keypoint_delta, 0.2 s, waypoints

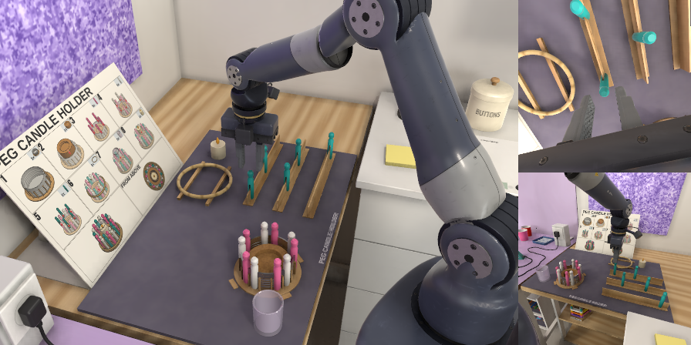R -23 656 903, 0 100 0, 96 0 -30, 30. Base. Camera 1567, 0 60 80, 100 1 0

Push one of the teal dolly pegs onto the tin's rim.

R501520501499500499499500498 B500500500
